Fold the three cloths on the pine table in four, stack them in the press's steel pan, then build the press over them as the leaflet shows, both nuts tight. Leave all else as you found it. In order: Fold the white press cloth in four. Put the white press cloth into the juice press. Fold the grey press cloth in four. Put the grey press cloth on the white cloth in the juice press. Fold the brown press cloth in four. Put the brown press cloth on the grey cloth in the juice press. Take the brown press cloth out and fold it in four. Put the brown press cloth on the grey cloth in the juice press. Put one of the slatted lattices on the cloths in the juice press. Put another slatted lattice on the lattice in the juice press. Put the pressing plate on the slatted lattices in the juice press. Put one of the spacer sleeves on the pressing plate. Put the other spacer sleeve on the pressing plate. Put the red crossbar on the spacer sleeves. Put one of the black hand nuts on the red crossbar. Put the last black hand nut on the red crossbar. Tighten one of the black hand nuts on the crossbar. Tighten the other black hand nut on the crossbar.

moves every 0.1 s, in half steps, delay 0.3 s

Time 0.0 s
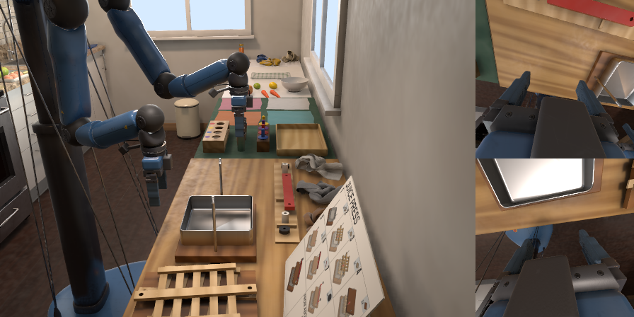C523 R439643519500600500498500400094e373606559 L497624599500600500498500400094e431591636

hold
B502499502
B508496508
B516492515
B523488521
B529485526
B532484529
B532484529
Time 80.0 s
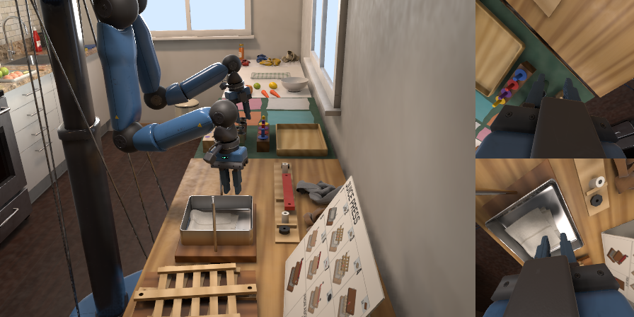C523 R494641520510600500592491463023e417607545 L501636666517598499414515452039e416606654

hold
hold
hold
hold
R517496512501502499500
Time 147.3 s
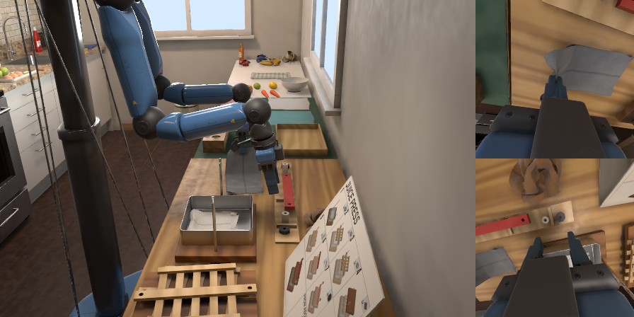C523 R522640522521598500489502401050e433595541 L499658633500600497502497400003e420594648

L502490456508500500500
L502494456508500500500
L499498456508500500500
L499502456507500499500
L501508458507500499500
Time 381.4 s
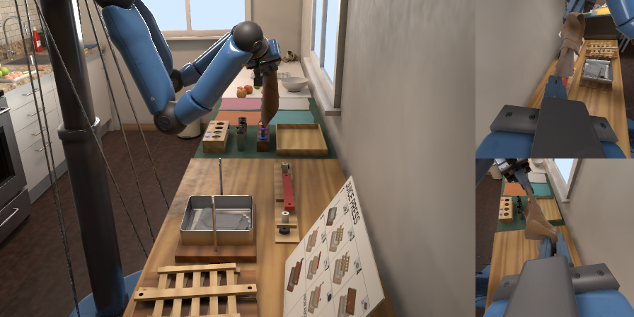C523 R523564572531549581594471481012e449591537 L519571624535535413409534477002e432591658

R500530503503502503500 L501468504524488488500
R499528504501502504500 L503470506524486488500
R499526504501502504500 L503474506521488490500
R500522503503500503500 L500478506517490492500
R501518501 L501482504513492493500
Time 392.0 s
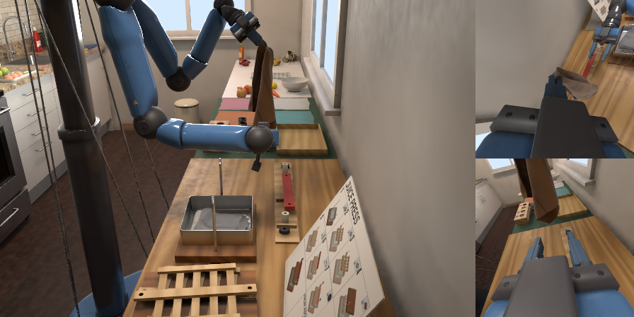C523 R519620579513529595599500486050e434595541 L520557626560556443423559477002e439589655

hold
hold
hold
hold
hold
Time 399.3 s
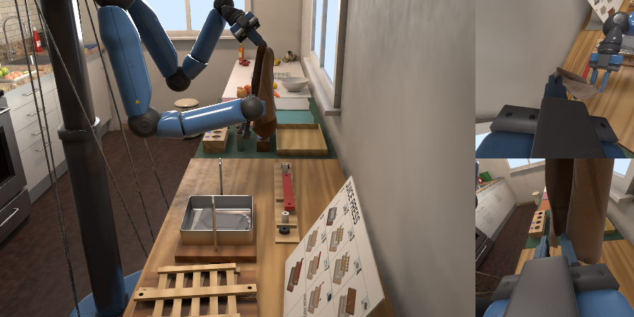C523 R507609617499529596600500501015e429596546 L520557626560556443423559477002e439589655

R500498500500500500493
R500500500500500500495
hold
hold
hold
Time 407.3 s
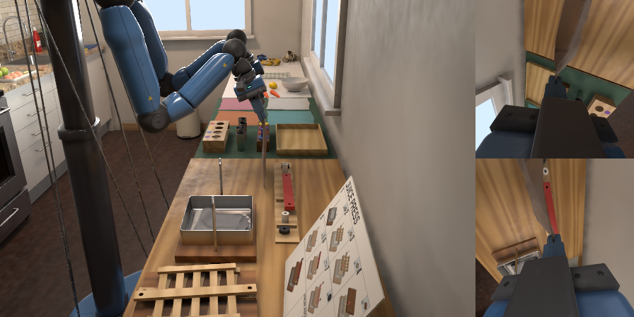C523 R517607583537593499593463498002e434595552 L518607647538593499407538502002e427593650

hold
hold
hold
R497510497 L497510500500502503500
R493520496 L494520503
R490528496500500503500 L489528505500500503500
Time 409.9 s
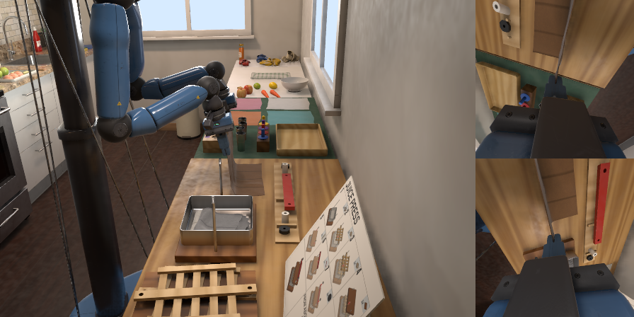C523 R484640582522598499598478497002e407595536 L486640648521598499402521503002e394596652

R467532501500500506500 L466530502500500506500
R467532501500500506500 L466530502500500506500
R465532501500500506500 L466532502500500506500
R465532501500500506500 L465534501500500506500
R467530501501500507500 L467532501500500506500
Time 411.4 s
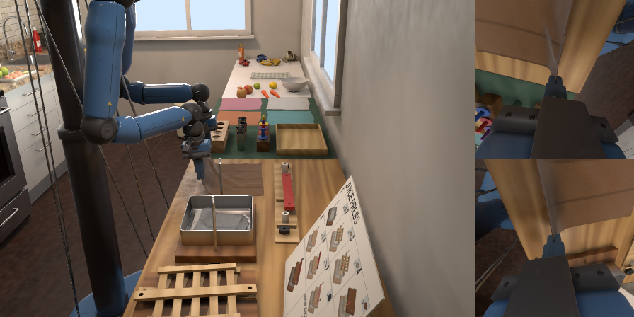C523 R463660583509600500600491497002e402593527 L465660649509600499400509503002e380593652

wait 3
R507490499 L504490499
R513482496500498503500 L511480497500500503500
R520474495 L518474496501498504500
R527470493500498503500 L523470495
R534472495499498504500 L528472495500498503500
R537476495 L533476496499498504500
R541482496499500504500 L538482496500498506500
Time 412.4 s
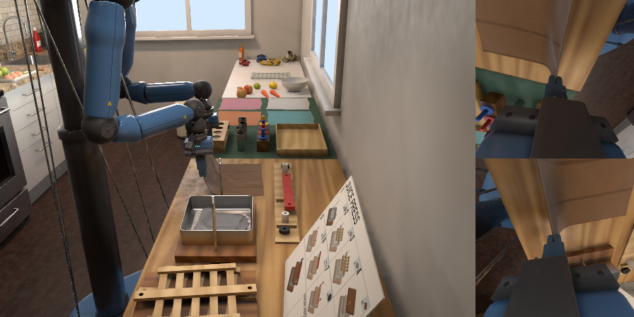C523 R467655582508600500600492498002e402593530 L468656648507600500400507502002e384594652

R544488497500500506500 L541488496501500507500
R548492498500498508500 L545492498501500507500
R551494498500498508500 L551494498500500508500
R551496498498500507500 L554496498500500508500
R550498499498502507500 L551496498500500508500
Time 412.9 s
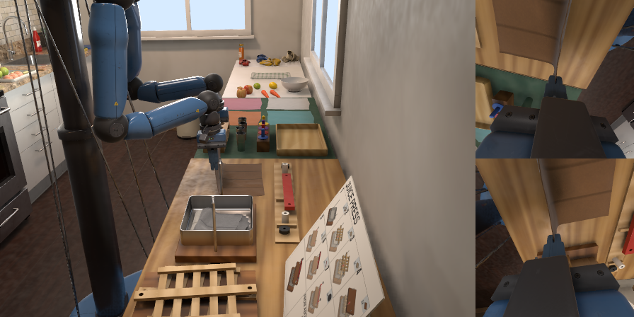C523 R476651581504600500600496499002e408595537 L477651647503600500400503501002e395596652

R547502499500500508500 L545500498500500508500
R541506499500500508500 L541508499500500508500
R538516499500500508500 L538518499501500507500
R537526498501500510500 L537524498501500507500
R535532499501500510500 L535530499500500508500
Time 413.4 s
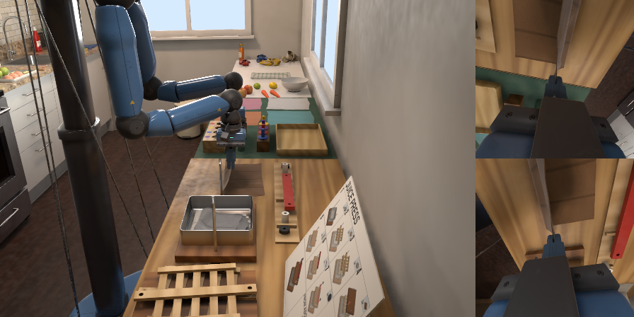C523 R490650581496600500600504500002e421596546 L490650646495600500400495501002e414596651

R533534499500500508500 L534534501500500508500
R533534499500500508500 L533534499498500507500
R530532499500500508500 L530532499500500506500
R527532499500500508500 L527532499500500506500
R525534500500500506500 L527534499500500506500
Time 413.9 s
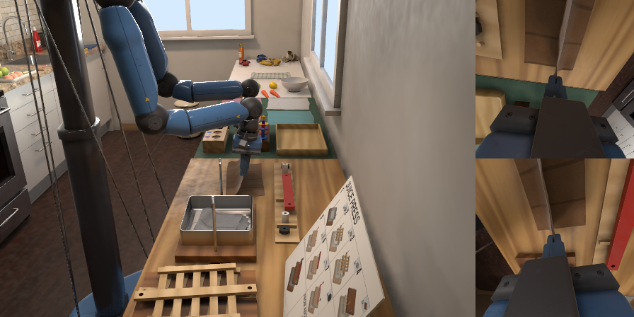C523 R500657581486599500599514500002e434595551 L501658646487599500401487501002e429592650

R525534500500500506500 L527536499501500504500
R524534499500500506500 L525534500501500504500
R521530499500500506500 L521528499499500504500
R518522499500500506510 L518522499499500504510
R517514500500500503506 L514514500501500501506
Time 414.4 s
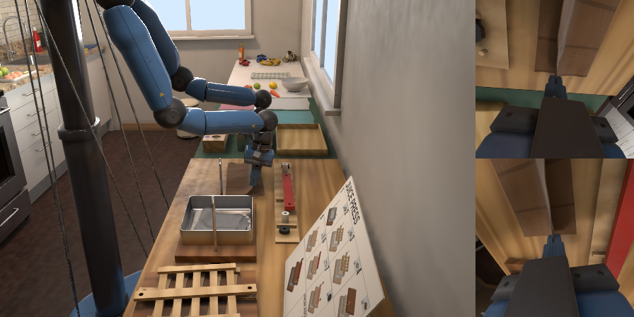C523 R508667581479598500598521500002e448591555 L509668646481598500402481501002e443587649

R514506500500500500515 L513506502501500499515
R510502499 L511502500500500497500
R510502499500500497508 L511502500500500494515
R514500500 L513502499499500493500
R520502500501500496500 L517502497499500493503
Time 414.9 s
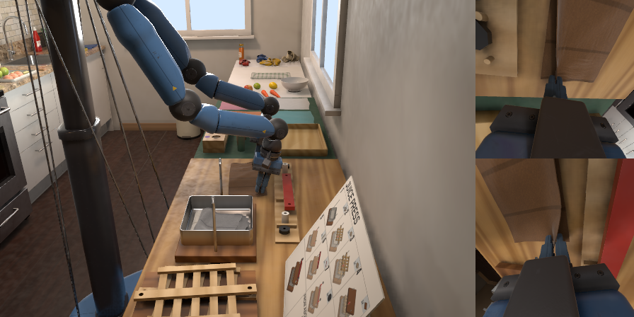C523 R514673581475597500597525500012e458587557 L514673646478598500402478501005e454580649

R523502500500500494503 L523502500500500492500
R523500500499500493506 L523500500502500493503
R517496500500500492500 L518496499500500494500
R510492499500500492500 L513490499499500493500
R506478500499500490500 L506480500499500493500
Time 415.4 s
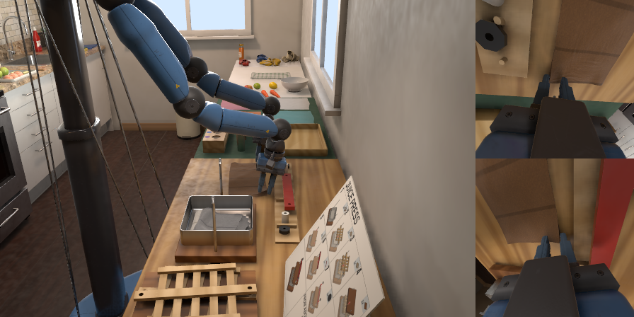C523 R518674581478598500598522500023e461585558 L518674646484599500401484501023e456579649

R503468500500500489504 L503468500500500494504
R501470499500500492500 L501468501
R501476499500500494500 L500474500500500497500
R501486501
L501498499
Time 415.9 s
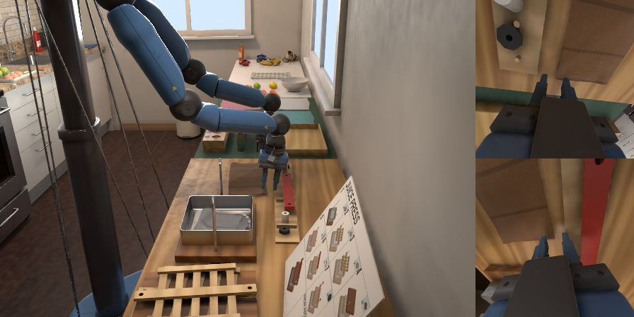C523 R521669580488599500599512500030e455588556 L522669646491600500400491501030e452582649

hold
hold
R500490497500508497500 L497494500500492500500
R499480493500516494503 L494488500501486499503
R497476489500522492500 L492486500501480499500
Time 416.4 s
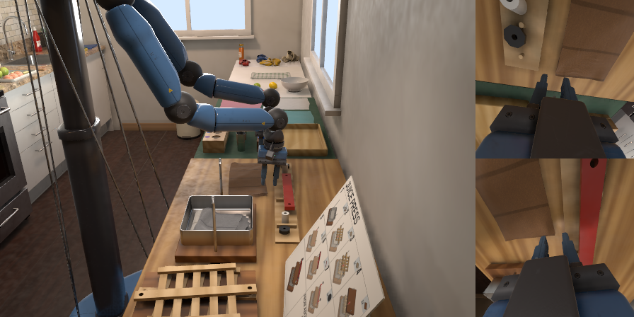C523 R522666581489599500599511500030e454588556 L522666646491600500400491501030e451583649

R499472484499526490504 L490484498503476497504
R499468479499530490500 L490482498501472496500
R500468475500532489500 L487484498501470496500
R502468473499532487500 L486484500501470499500
R501468472499534487503 L487486498501470499503
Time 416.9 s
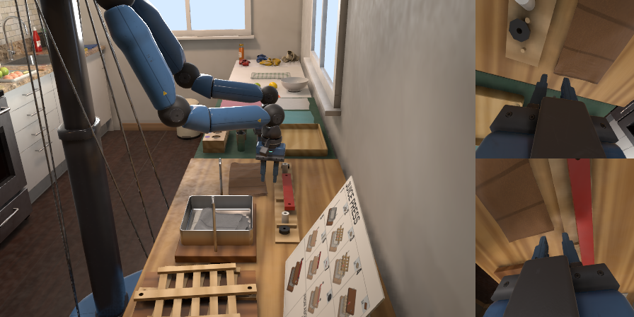C523 R522660578497600501598503481034e447591553 L520663646493600500402493484034e446586649

R501470469500534489500 L487490501501470496500
R501472466502534490500 L484490501501468496500
R502472462502534493500 L483492500501468499500
R502472459503534494500 L483492500501468499500
R504470455504534493500 L482494501500468497500
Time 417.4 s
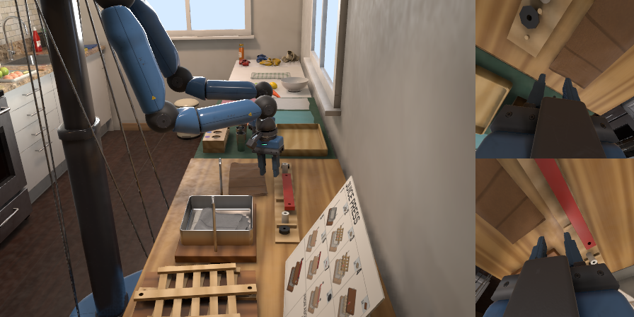C523 R522652571508600501588494453037e440594550 L517659646496600500409497458037e440588649

R504470449504534493500 L482494501500468497500
R502474448504534496500 L482494501500468500500
R502478448504534496500 L482494501500466500500
R502484448504534493500 L480498500500466497500
R501490446504534493500 L483498500500468497500
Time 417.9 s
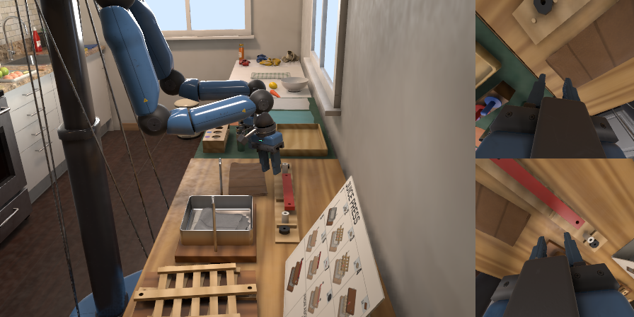C523 R523644558515599501567490427037e435595547 L512657646499600500427499432037e433591650

R500496448504534496500 L483500500500468500500
R499498450506536497500 L483502500499468501500
R499500450507536499500 L483504500496468501500
R498500449506534500500 L484506498496468501500
R498500449506534500500 L486508500497468500500
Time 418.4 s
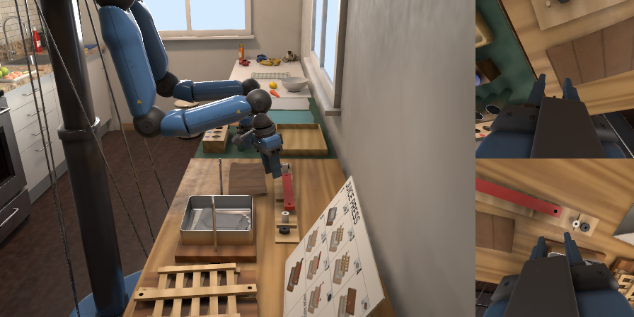C523 R523640544519598500539492408037e433595544 L507657646500600500452500412037e427593650

R497498450507534499500 L486508500497470500500
R497498453506530497500 L486510500496472501500
R498500460504526499500 L489508497499476501500
R496500470503522500500 L492506497499482501500
R499500479503516500500 L494506500497486500500
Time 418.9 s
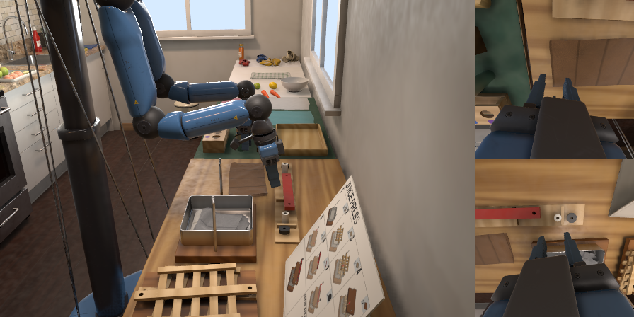C523 R523640530520598500507499400037e433595542 L503659646500600496481496402037e423594651

R499500487
L499500501500498500500
hold
L499500499
hold
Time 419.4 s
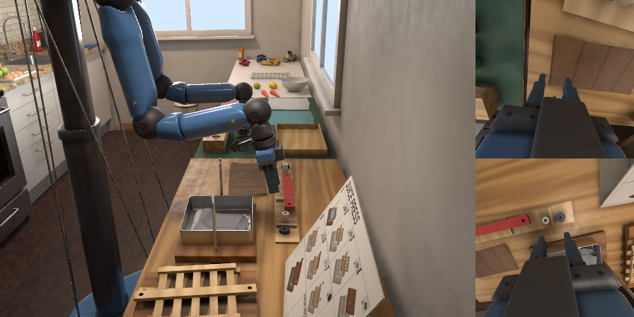C523 R522640522521598500489502401037e433595541 L501660645500600494497494400037e421594651

L500500500
hold
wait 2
L503512500
L507526499500498500500
L510536499
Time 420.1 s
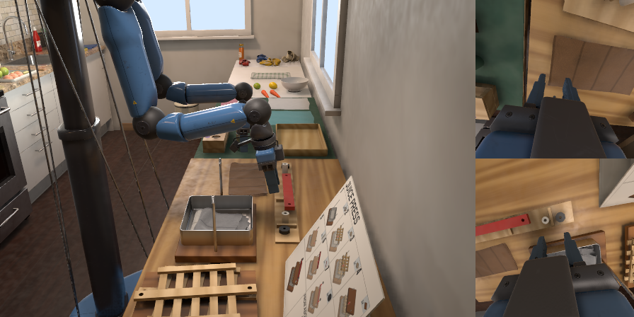C523 R522640522521598500489502401037e433595541 L501660645500600494497494400037e421594651

L513540499500498500500
L511540500
L506536500499498499500
L503528500
L500522500
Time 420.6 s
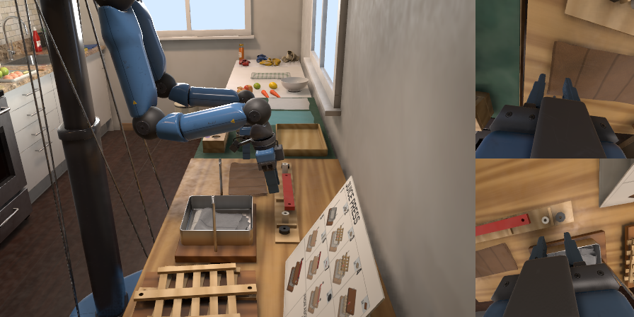C523 R522640522521598500489502401037e433595541 L503670645500600494499494400037e426593651

L499516499500500500500
L499512499
L501508499
L501504499500500500495
L500504497
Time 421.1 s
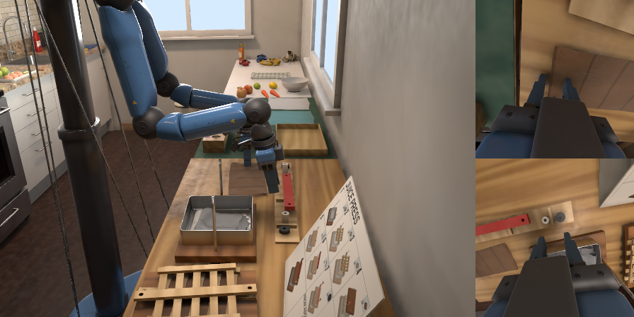C523 R522640522521598500489502401037e433595541 L504676645500600494499494400037e428593651

L500504494500500500489
L500504492
L500504492499500499490
L499504493
L497504494499500501492
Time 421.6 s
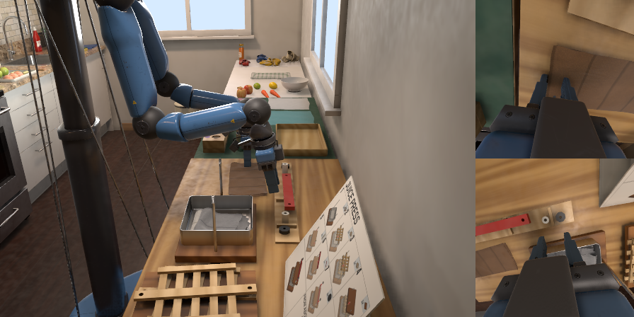C523 R522640522521598500489502401037e433595541 L504676644500600494500494400026e428593650

L497506494
L497506494500500500492
L497506491500500500492
L499506490
hold
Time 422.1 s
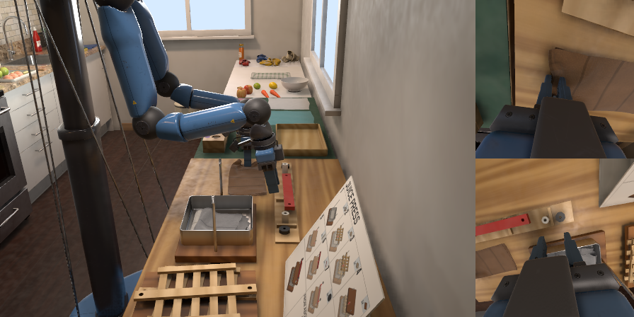C523 R522640522521598500489502401037e433595541 L504676643500600494499494400011e428593650

L497506497501500501495
hold
hold
hold
hold
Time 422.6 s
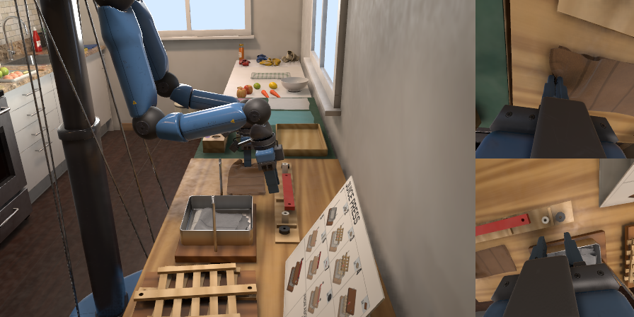C523 R522640522521598500489502401037e433595541 L504676641501600494500494400005e428593650

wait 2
L499504501
L499500501
L497494500
L497490500
L500488500
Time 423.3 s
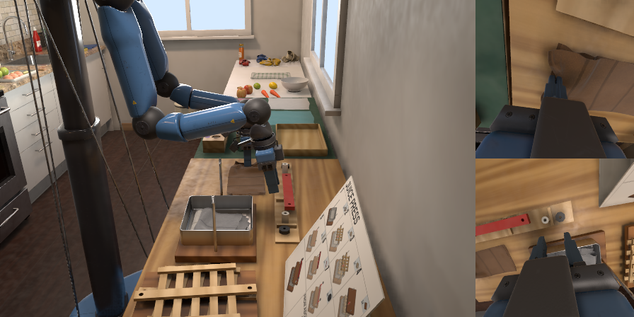C523 R522640522521598500489502401037e433595541 L504676641501600494500494400002e428593650

L500486500
L499484499
L499484499
L500488500
L500494500
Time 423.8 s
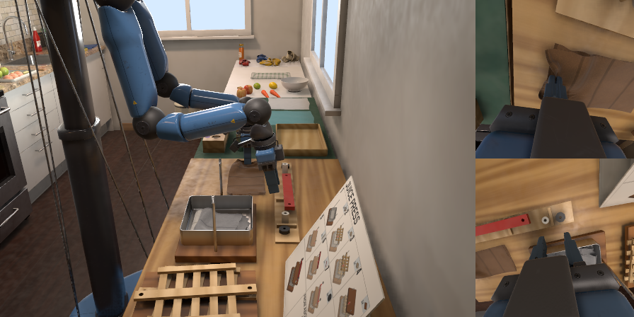C523 R522640522521598500489502401037e433595541 L504673641500600494500494400002e427593650

L500496500
hold
hold
hold
hold
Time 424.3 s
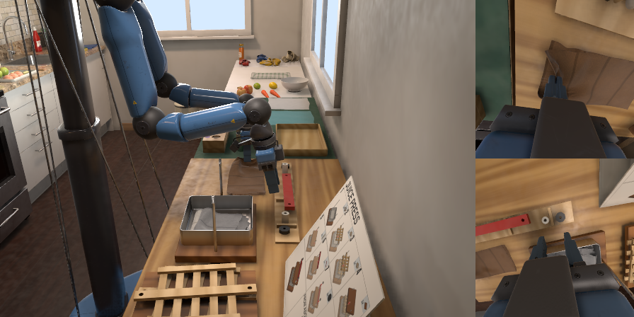C523 R522640522521598500489502401037e433595541 L504670641500600494500494400002e426593650

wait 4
L500504503
L500508506497500500500
L500510506
L500512506497500500500
L500512508
L500508508497500500510
L500504508497500500506
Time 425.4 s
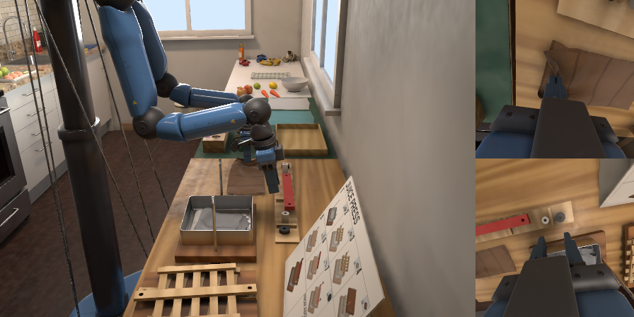C523 R522640522521598500489502401037e433595541 L504672642500600493500493400002e426593650

L500502508500500500511
L500502508
L500502508500500500513
L498500510
L498500510
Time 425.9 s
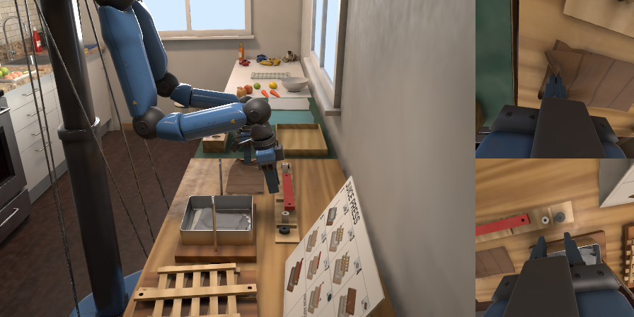C523 R522640522521598500489502401037e433595541 L504674644500600491500491400006e427593651

L500500514
L501500518500500500504
L500500520
L498500518500500500503
L500498511
